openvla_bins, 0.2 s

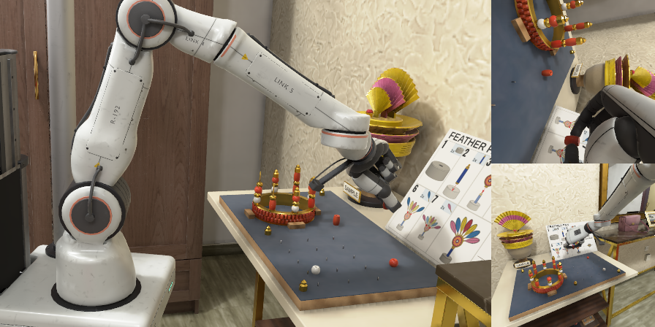R 330 94 1244, 66 71 26, -8 -27 96, 2, tips 25 50 154, 26 82 156, 9 64 89, -14 60 80, -31 59 73. Camera 527, 6 -96 -27

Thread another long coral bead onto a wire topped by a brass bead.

105 104 140 129 118 125 0 128 128 128 128 128 128 128 128 128 127 129 127 128 128 128
